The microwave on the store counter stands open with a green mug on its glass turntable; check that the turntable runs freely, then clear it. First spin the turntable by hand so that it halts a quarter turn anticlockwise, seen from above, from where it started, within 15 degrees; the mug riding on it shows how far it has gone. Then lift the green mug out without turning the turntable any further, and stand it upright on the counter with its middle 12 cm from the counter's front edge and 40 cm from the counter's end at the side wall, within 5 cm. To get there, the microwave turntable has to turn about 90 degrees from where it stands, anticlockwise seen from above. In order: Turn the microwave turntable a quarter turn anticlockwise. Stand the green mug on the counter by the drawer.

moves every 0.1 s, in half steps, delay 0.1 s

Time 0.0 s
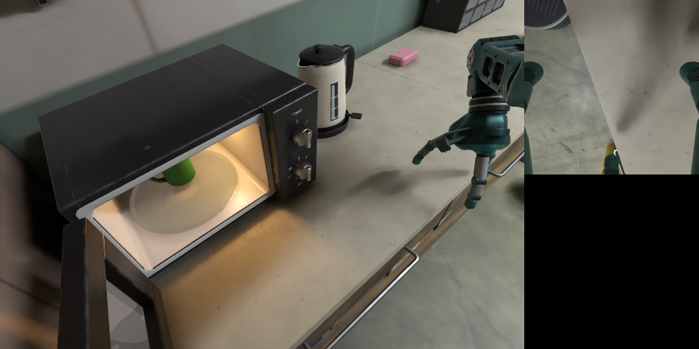C545 R595623359500600500514500599148t500416653i573542653m427542653e580540317

hold
R496498506502500502500t500506500i495497500m505497500
R487492517506500504500t500512500i490494500m510494500
R472486534511502511500t500511500i490494500m510494500
R458482549517504519500t500509500i491495500m509495500
R448478561524506528500t500506500i497498500m503498500
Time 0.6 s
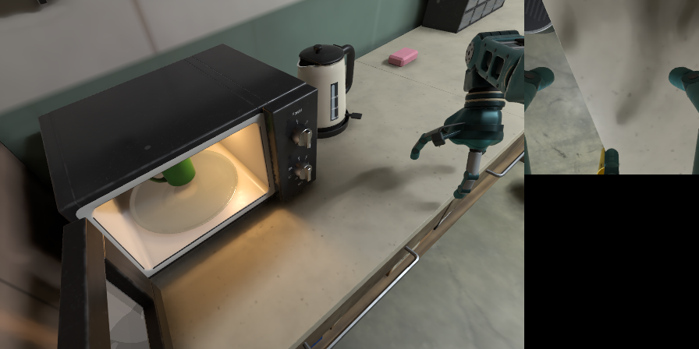C545 R591621364494600506515495599127t500428653i562536653m438536653e579540318

R441478568532510532500t500505500i497498500m503498500
R440484560536512537500t500497501i495497501m505497501
R443488546539512539500t500509501i479488500m521488500
R446492522539512539500t500501499i499500499m501500499
R446494498540510537500t500509500i492495500m508495500
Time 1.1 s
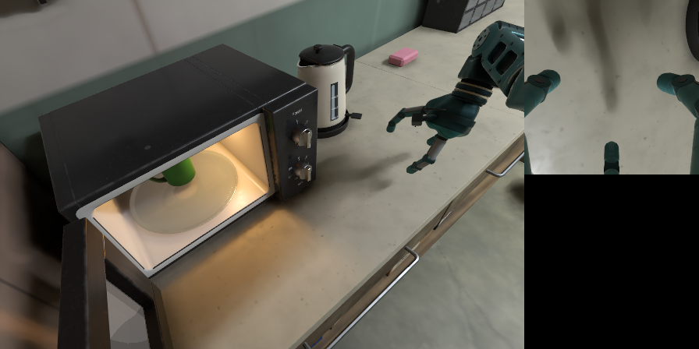C545 R575616379468588536529473592101t500436654i548528654m452528654e580544315

R440494470538506533500t500497499i510506499m490506499
R430492445536502529500
R419488426532498524500
R412484416529496522500
R410480412525494518500
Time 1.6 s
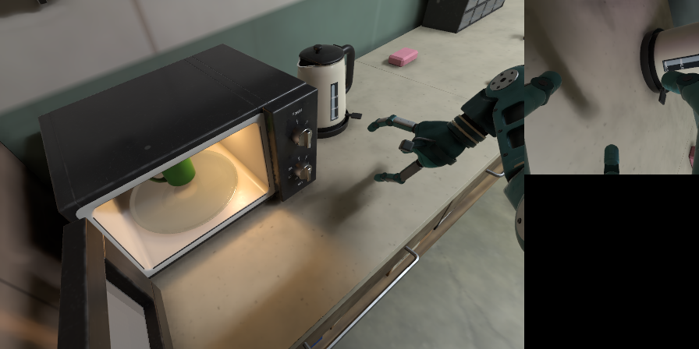C545 R557613369450562560541456580115t500434653i557533653m443533653e573567289

R410480412521492515500
R408480413517490513500
R406478415513490511500
R405478419511490509500
R403480423509490509500
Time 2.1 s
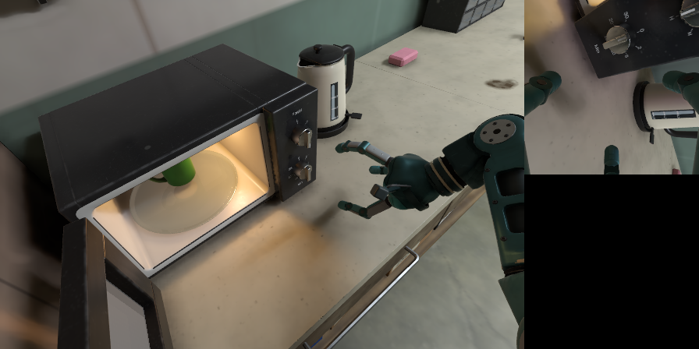C545 R532607347440546565541448575116t500434653i558533652m443533652e562577261

R401484429507488509500
R396488433506488506500
R392494440504488506500
R385498448504486506500
R383502458504486504500
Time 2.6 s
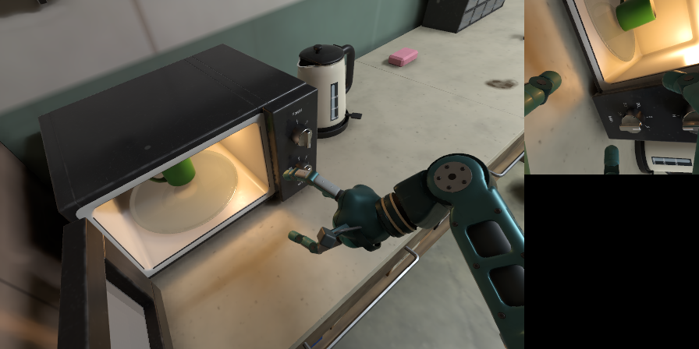C545 R505603329431539561537446576116t500434653i558533652m443533652e560578243

R382504466504488504500
R380500470504490506500
R380496472504490506500
R390490472504492506500
R403488475504494506500
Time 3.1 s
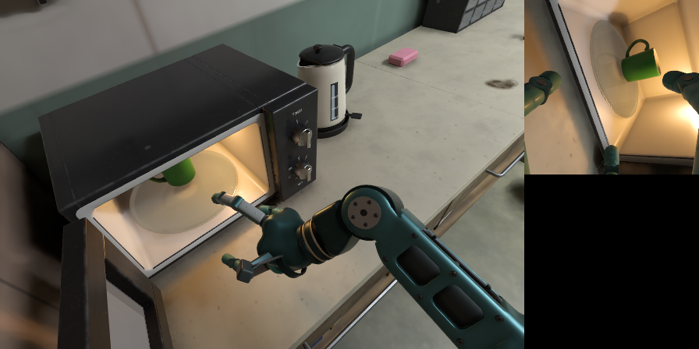C545 R474603320424534556533445577116t500434653i558533652m443533652e561578246

R427488479502494506500
R451490487502496506500
R474494494
R490496497
R498498500
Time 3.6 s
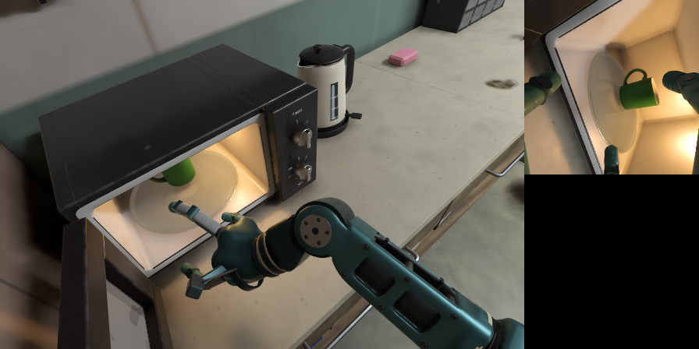C545 R459600316422529555533445577116t500434653i558533652m443533652e557578252

hold
Ri499500500m501500500
R495502508t500497500i503501500m497501500
R487502517500504498500
R473500536502508494500
R460500555505512492500
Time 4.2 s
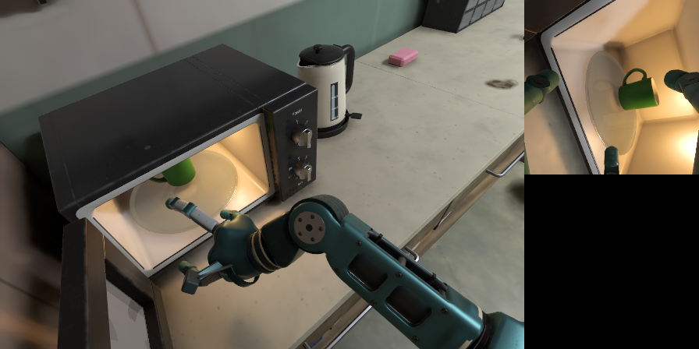C545 R458600318423530556534445576121t500431653i559534653m441534653e556578253

R451500569505514490500
R447502576505516488500
R444502578505516488500
R445502576503514490500
R447506570503512492500
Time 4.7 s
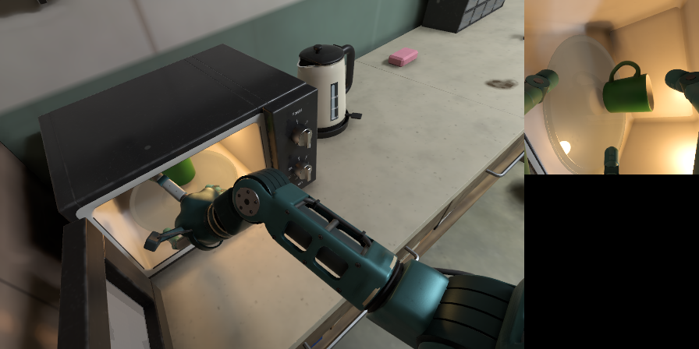C545 R444601338433533567538438569121t500431653i560535653m440535653e541574266

R452510563502510494500
R460514549502506496500
R469516536500504496500
R483518521
R491516509
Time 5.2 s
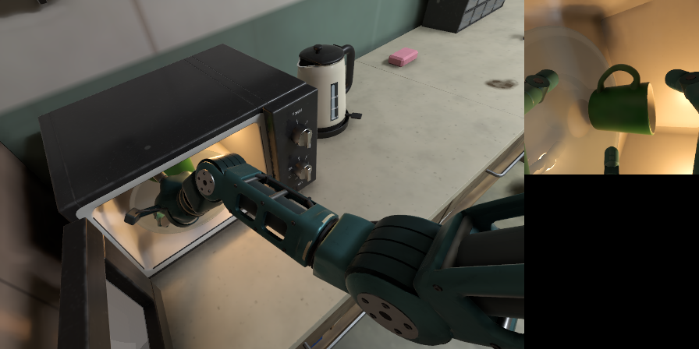C545 R434604352440535572540435565121t500431653i560535653m440535653e526566278

R500514502
R500508500
hold
R500502500
Rt500499500
hold
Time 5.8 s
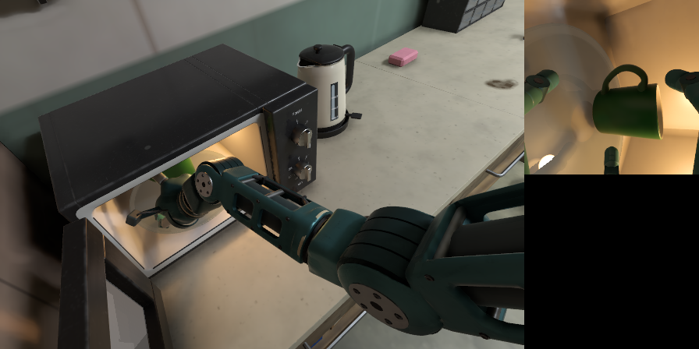C545 R433607352440535571540435565121t500432653i560535653m440535653e524564280

hold
R500506500
R500512500t500498499
R504514498502500498500
R510514497504498494500
R521510491507496488500t500496500
R531508490509494483500t500494500
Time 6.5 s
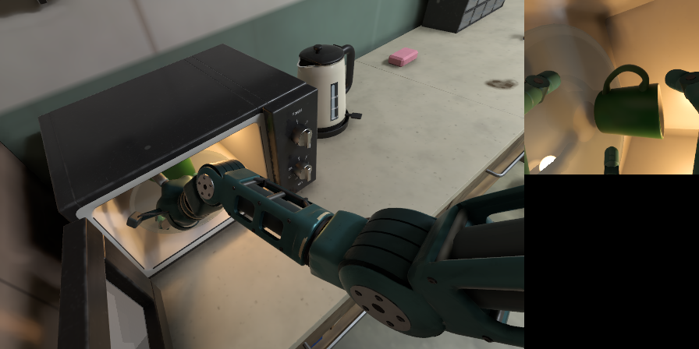C545 R434607351439534571539434565120t500434652i560535653m440535653e526565279

R541508491514492477500
R551508493516490471500t500492499
R556508502518488469500
R555508512520488467500t500490499
R551510522520488467500t500489499
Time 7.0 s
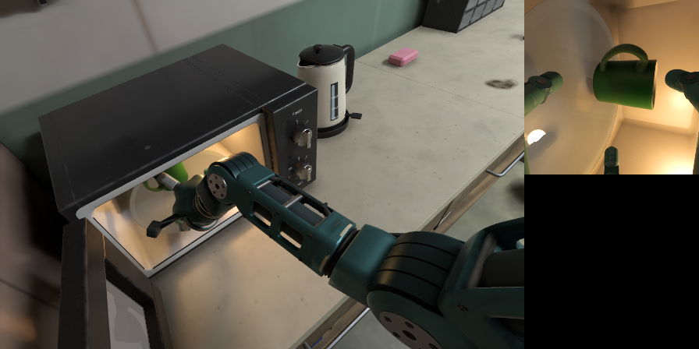C545 R444605349439537570522423560119t500436653i560535653m440535653e531569275

R546512531520488467500t500487499
R538512537518488469500t500486498
R528512536516488473500t500484498
R518512529511492479500t500482497
R515514521509494485500t500481497
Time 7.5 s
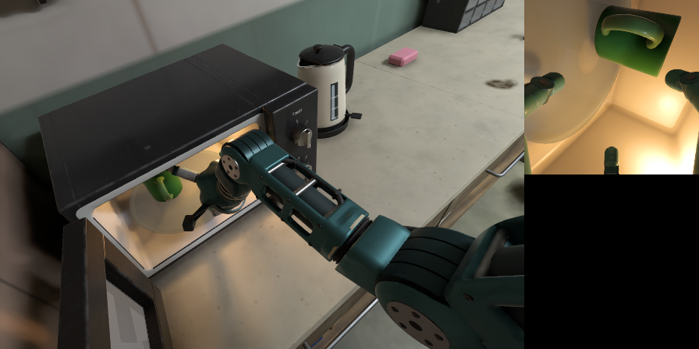C545 R454604356440541569495412548117t500437653i560535653m440535653e533569277

R509514511t500479496
Rt500478496
Rt500477495
Rt500477495
R500502502500500500500t500477495
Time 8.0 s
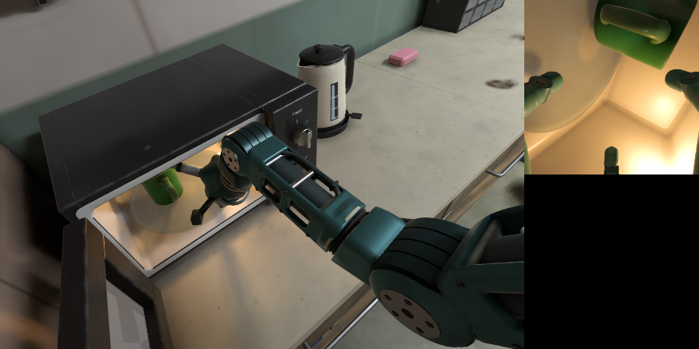C545 R455603359441541569490411544119t500435653i560535653m440535653e532568279

R502504500498500498500t500476494
R506512496498500494500
R508514495
R510504495t500485496
R507500492496500500500t500498500i498499500m502499500
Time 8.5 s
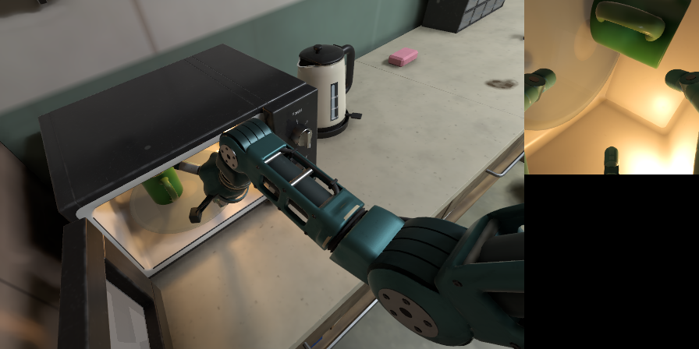C545 R455602359441541570489411543124t500428652i560535653m440535653e532568279

R503504488496502506500t500512502i487492501m513492501
R497506480493506516500t500527502i472484500m528484500
R494500470488508525500t500537498i459476493m541476493
R491498459486508533500t500495499i510506499m490506499
R489498455485510539500
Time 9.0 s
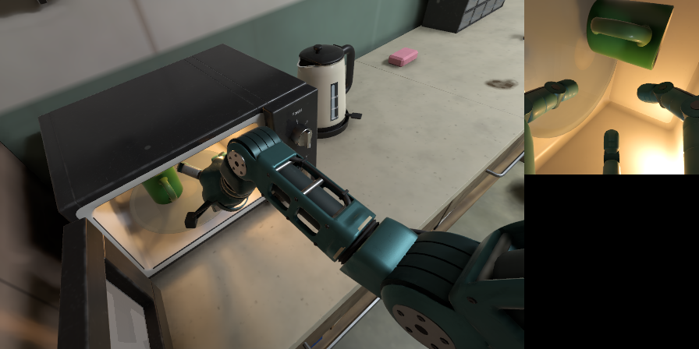C545 R454602353438537569506414551060t500455653i530517651m470517651e536571274

R487500457483512541500t500479500
R483502463483510541500
R474504468483510541500
R470506474483510541500
R467506478483510541500
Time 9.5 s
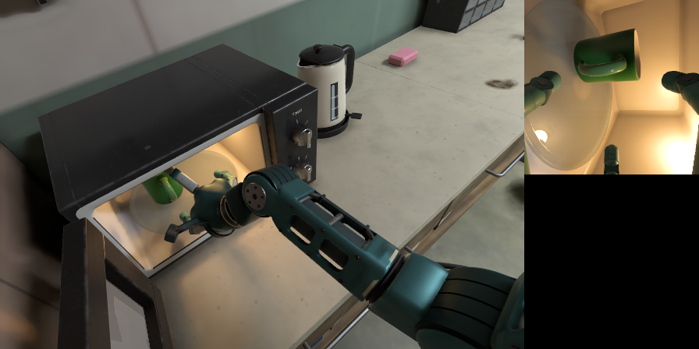C545 R449602344434526571538430560115t500434653i557533653m443533653e541574268

R471506480485510537500
R477504484488508529500
R485502489493504520500
R490502495495502512500
hold
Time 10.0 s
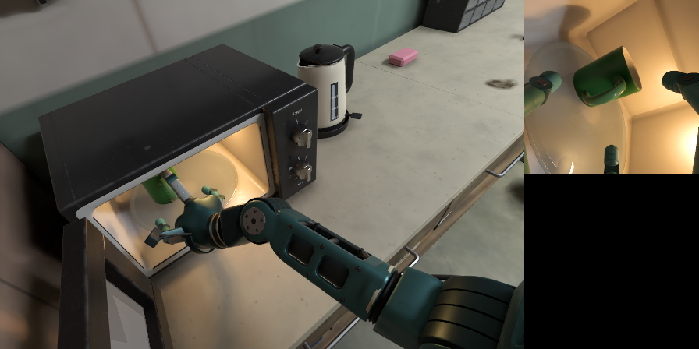C545 R443603340434516574558449563115t500434653i557533652m443533652e541574266

hold
R500498500
R496496506502500500500
R487494513502502500500
R476492524502504502500
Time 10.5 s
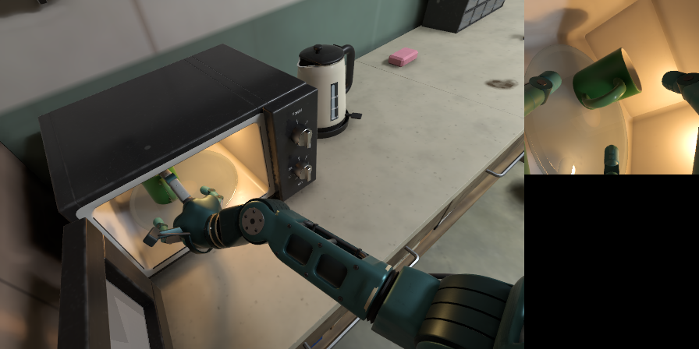C545 R442602341434515574559450563115t500434653i557533652m443533652e540574266

R466492534500506502500t500503500i498499500m502499500
R461494541500506502500t500506500i495497500m505497500
R459494545t500502500i498499500m502499500
R463496546t500504500i496498500m504498500
R465498544t500499500i501500500m499501500
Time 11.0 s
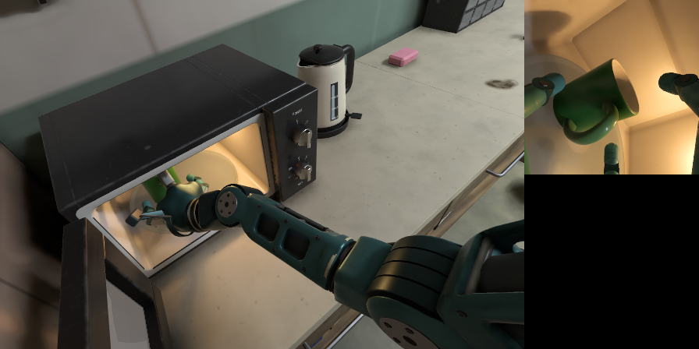C545 R433601351437513576563450560108t500438653i554531652m446531652e531569274

R472500534
R478500527t500498500
R489502515
R493500510
hold
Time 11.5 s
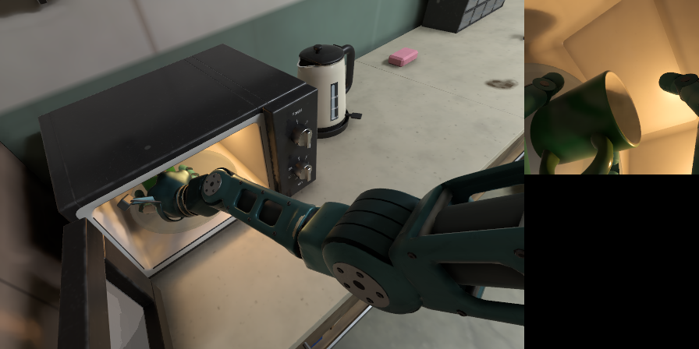C545 R427601358437514576562450560109t500437653i554531652m445532652e522561283

hold
hold
R500500500t500504500i498499500m502499500
Rt500510500i493496500m507496500
Rt500512500i490494500m510494500
Ri490494500m510494500
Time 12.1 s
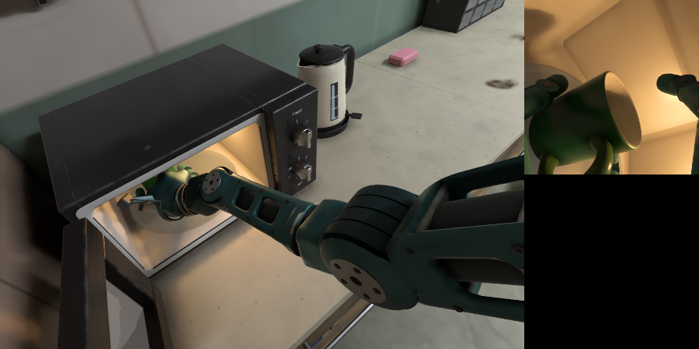C545 R427601358437514576562450560099t500444653i550529652m449529652e521561284

Rt500505500i490494500m510494500
Rt500491500i490494500m506497500
Ri490494500m499500500
Rt500507499i495497499m506496499
Rt500523497i484491495m520488495
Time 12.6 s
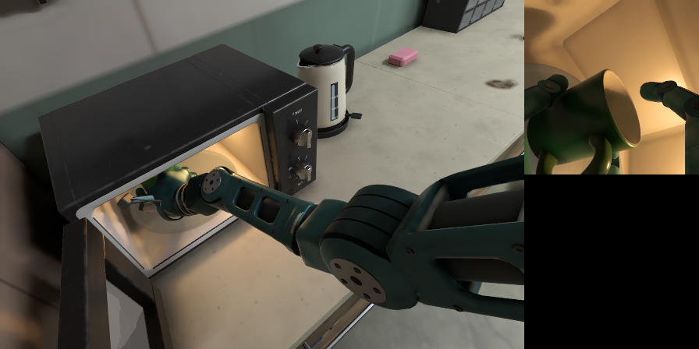C545 R427601358437514576562451560084t500441653i535520652m456525653e521561284

Rt500533494i474485489m533481490
Rt500530493i474485488m535480487
Rt500534492i482489491m539478485
Ri493496498
R502494500i499500502m538478486
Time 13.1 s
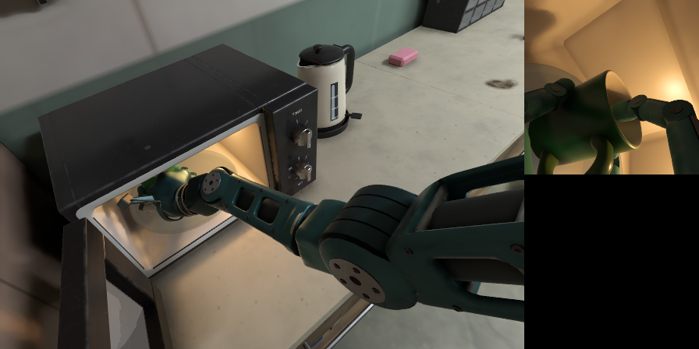C545 R427601358437514576562450561055t500449652i507504640m458524652e521561284

R500488500
R500482500
R500480500
R502486500
R502492500
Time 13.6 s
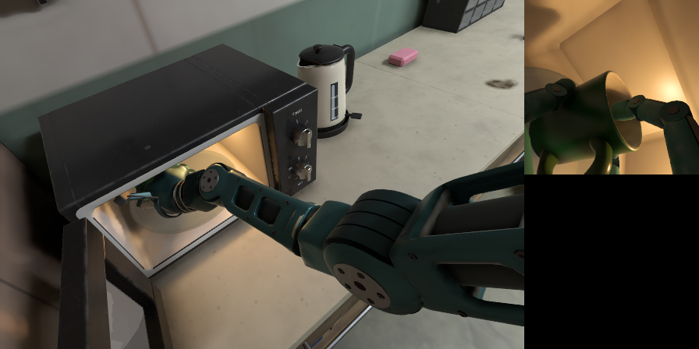C545 R427598358437514576562451561055t500449652i507504643m458524652e522562283

Ri499500499m539479486
Rm539479486
R502498498m539479486
R507498492m539479486
R513498485m539480485
R528496472m539480485
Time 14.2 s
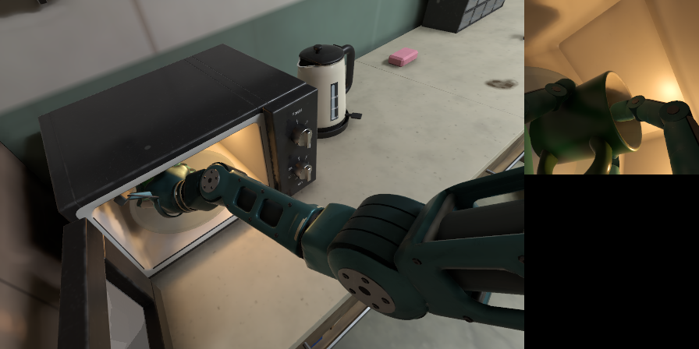C545 R428597357437514576562450561054t500450652i507504642m458524652e524563281

R545496459m539480486
R562498446m540480486
R574498439t500532492m540480486
R585498436m540480485
R589498436m540480485
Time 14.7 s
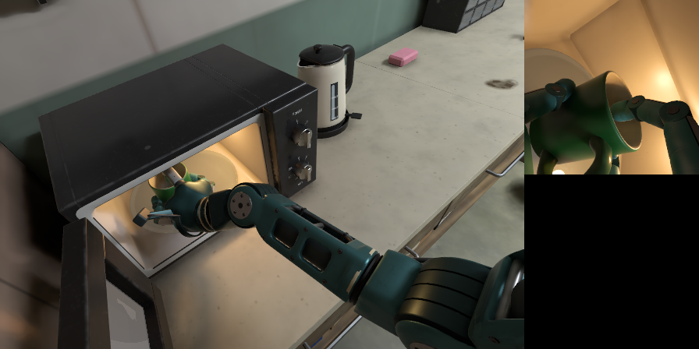C545 R442597345437514576562450561054t500450652i507504642m458524652e537572270

R590500440m540481485
R590500446m540481486
R595502456m540481486
R600506469m540481485
R606508479m540481485
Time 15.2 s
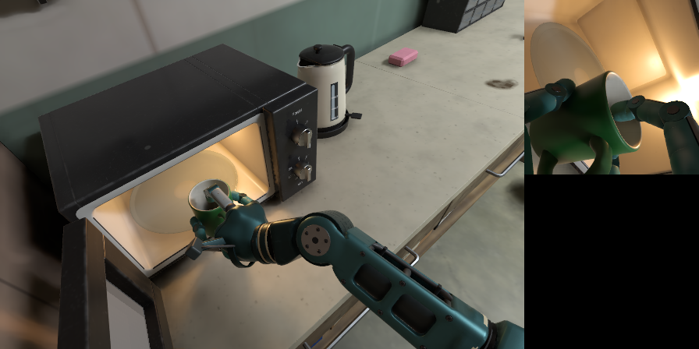C545 R467598331437514576562451561054t500450652i507504642m458524652e558578251

R605508487m540481485
R607512491m540481486
R605516495m540482485
R600522501m540482485
R594528507m541482485
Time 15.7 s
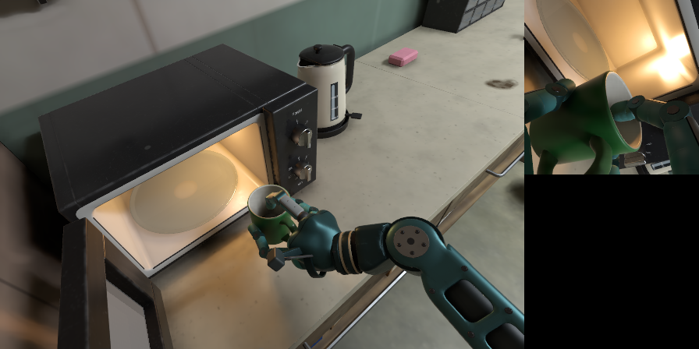C545 R494601328436514576562451561054t500450652i507504642m458524652e566576235

R583534512m541482485
R569536513m541482485
R549534511m541482485
R530528508m541482485
R514520503m541483485
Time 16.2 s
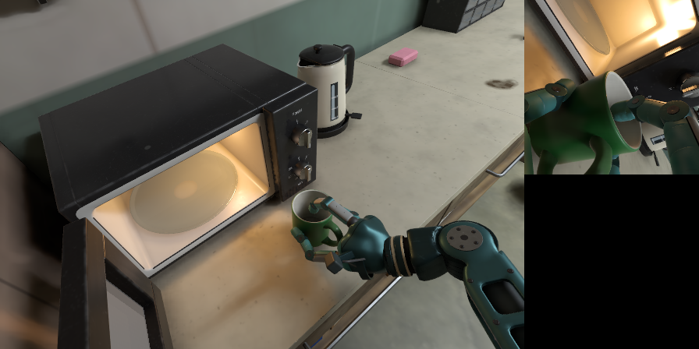C545 R512610330436514576562451561054t500450652i507504642m458524652e560576232

R506512502m541483485
Rm541483485
R500500500m541483485
Rm541483485
Rm541483485
R500500500m541483485
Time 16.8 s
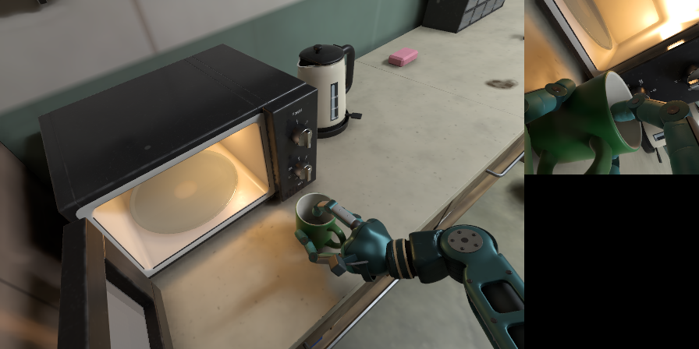C545 R513612330437514576562450560054t500450652i507504642m458524652e559576234

R500504500m542483485
R500506500m542484485
R500508500m542484485
R500510500m542484485
R500510500m542484485
R500498500m542484485
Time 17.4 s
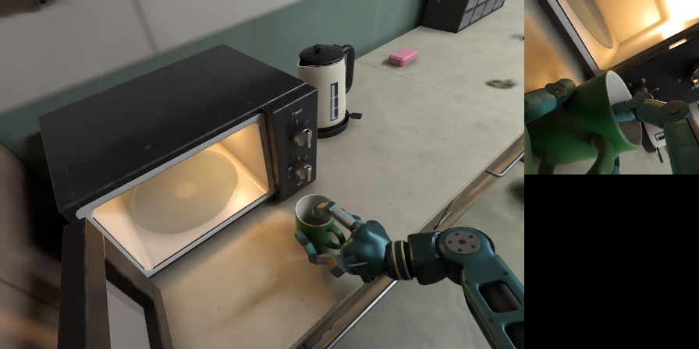C545 R513614330437513576562450560054t500449652i507504642m458524652e559576234

R500498498m542484485
Rm542485485
Rm542485485
Rm542485485
Rm542485485
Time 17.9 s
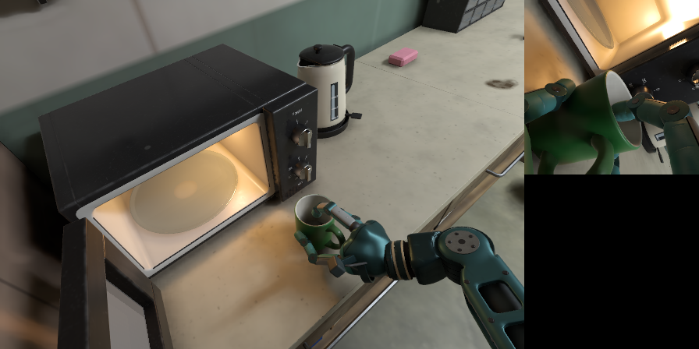C545 R513614330437514576562450560054t500449652i507504642m458524652e559576234

Rt499526494m534485490
Rt500510499m514495498
Rt500499500m500500501
Rt500499500i501501500m499501500
Rt500499500i502501501m499501500
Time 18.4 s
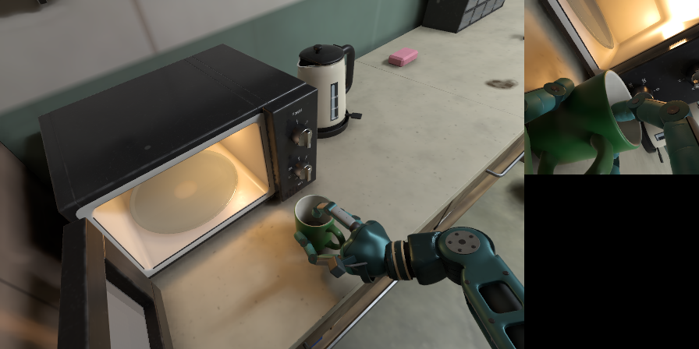C545 R513614330437514576562450560056t500448652i507504642m457525652e559576234

Rt500499500i503502501m499501500
Rt500496500i507504503m496502500
Rt500490500i522513508m491505500
Rt500486500i534520509m487508500
Rt500485500i539523507m486508500
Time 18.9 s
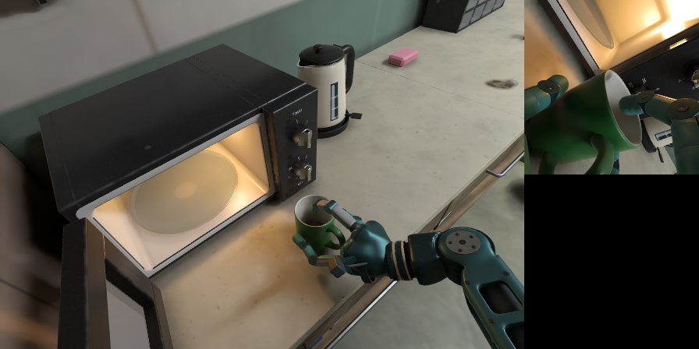C545 R513614330437514576562451560079t500439652i521512648m450529653e559576234

Rt500492500i529517503m492504500
Rt500499500m498501500
Rt500503500i507504499m502499499
Rt500504500
Rt500503500
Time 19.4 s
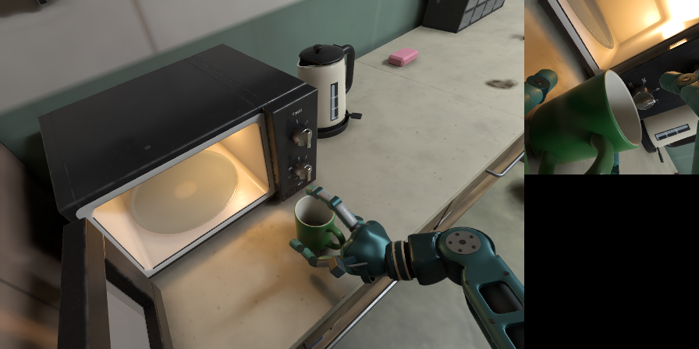C545 R513614330437514576562451560117t500431653i556532653m442534652e559576234

R502492500t500502500i501501500
R502482498
R504466496
R504448494
R504428494
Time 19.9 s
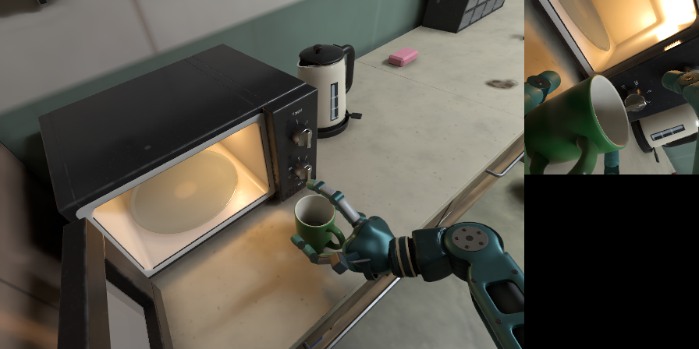C545 R513609330437514576562451561116t500433653i557533652m442533652e559576233

R504418494
R504416496
R502424496
R502444498
R500464498
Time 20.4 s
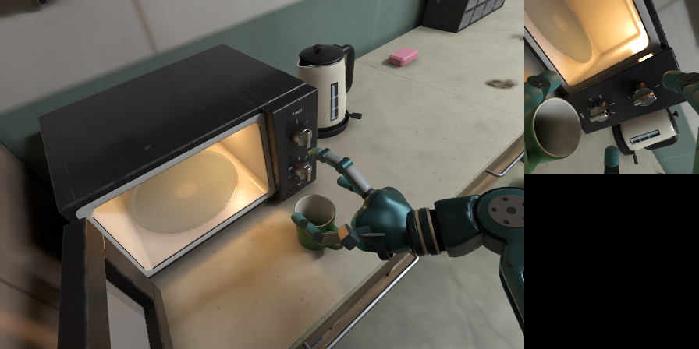C545 R514589328437514576562450561116t500433653i557533652m442533652e558575229

R500480500
hold
hold
hold
hold
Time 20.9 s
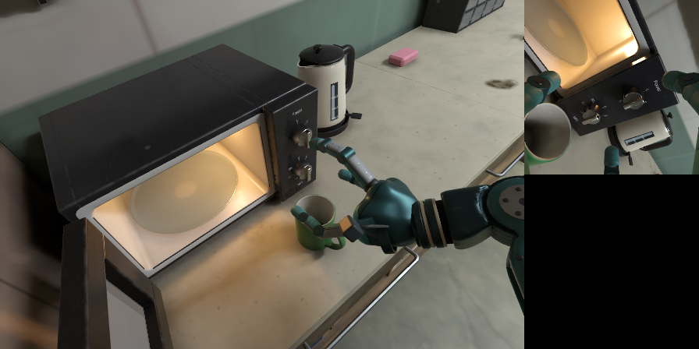C545 R514585328437514576562450560116t500433653i557533652m442533652e558575229

hold
hold
hold
hold
hold
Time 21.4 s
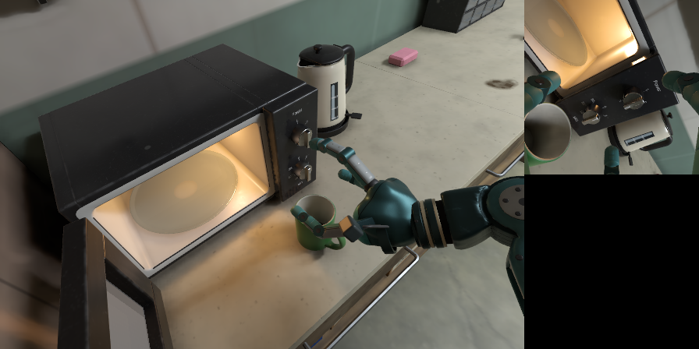C545 R514585328437514576562450560116t500433653i557533652m442533652e558575229

done
